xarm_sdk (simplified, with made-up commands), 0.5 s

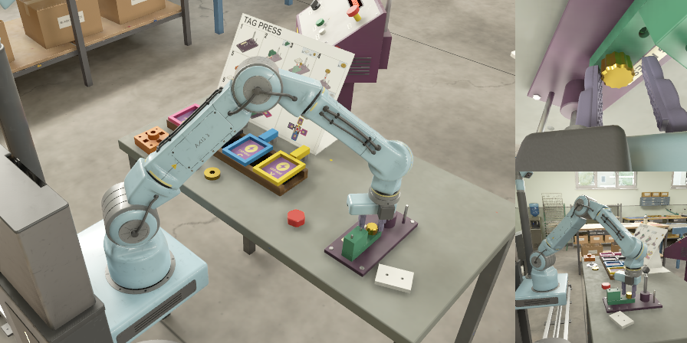R 476 -383 48, 0 1 -100, -73 68 1, 34. Base. Camera -394 -836 952, 56 55 -62, 70 -72 0
arm.set_servo_cartesian([476.0, -382.9, 48.4, 179.7, 0.1, -133.2])
arm.set_gripper_position(399)
base.move(0.0, 0.0, 0.0)

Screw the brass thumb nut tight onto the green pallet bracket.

arm.set_servo_cartesian([480.9, -367.6, 48.3, 179.7, 0.2, -66.2])
base.move(0.0, -0.1, 0.0)
